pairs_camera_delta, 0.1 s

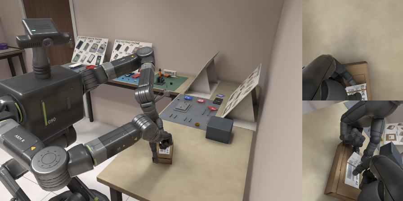R 41 223 906, 20 90 38, 39 -43 82, 51, tips 15 2 125, 15 91 126, 6 43 74, -10 40 66, -22 39 59. L 60 175 973, 43 84 -32, 8 -39 -92, 5, tips 15 -33 124, 16 -61 126, 6 -44 74, -10 -40 66, -21 -39 59. Base. Camera 633, 0 -90 -43

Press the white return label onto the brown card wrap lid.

R: position x=-2 y=+12 z=+0 rotation rx=+0.0 ry=+0.0 rz=+0.4 grip=-1 thumb thumb_x=+0 thumb_y=+0 thumb_z=+0 index index_x=+0 index_y=+0 index_z=+0 middle middle_x=+0 middle_y=+0 middle_z=+0 ring ring_x=-1 ring_y=+0 ring_z=+0 little little_x=+0 little_y=+0 little_z=+0 | L: position x=+0 y=+0 z=+0 grip=-1 thumb thumb_x=+0 thumb_y=+0 thumb_z=+0 index index_x=+0 index_y=+0 index_z=+0 middle middle_x=+0 middle_y=+0 middle_z=-1 ring ring_x=+0 ring_y=+0 ring_z=+0 little little_x=+0 little_y=+0 little_z=+0 | base forward=+0 left=+0 turn_left=+0.0
